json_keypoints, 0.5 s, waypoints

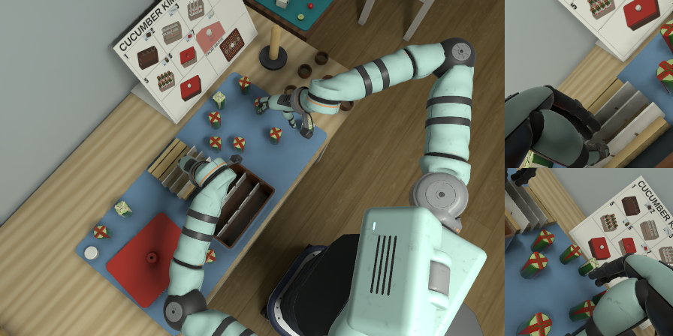R 514 -241 164, 0 0 -100, 99 17 0, 81, tips 13 -10 103, 18 89 104, 3 90 105. L 606 1 107, 0 1 -100, -100 -2 0, 15, tips 13 -25 104, 18 -53 105, 4 -53 105. Base. Camera 300 165 1105, 18 -26 -95, -80 -60 1
{"right": {"points": [514.2, -241.9, 283.6, 464.5, -250.1, 163.6, 563.6, -232.8, 163.6], "thumb": [12.6, -10.4, 103.3], "index": [17.8, 89.0, 104.3], "middle": [3.4, 89.6, 105.3]}, "left": {"points": [606.1, 0.2, 226.5, 589.0, 0.9, 106.5, 623.8, 1.7, 106.6], "thumb": [12.7, -25.5, 104.4], "index": [18.1, -53.0, 105.4], "middle": [3.9, -52.8, 105.0]}, "base": [0.0, 0.0, 0.000]}

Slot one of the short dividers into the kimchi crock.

{"right": {"points": [514.0, -242.3, 283.6, 464.4, -250.5, 163.6, 563.5, -233.2, 163.5], "thumb": [12.6, -10.3, 103.3]}, "left": {"points": [675.3, 1.7, 198.1, 658.2, 1.4, 78.1, 692.5, 1.6, 78.1], "thumb": [12.7, -26.5, 104.4], "index": [18.2, -53.3, 105.4]}, "base": [0.0, 0.2, 0.000]}
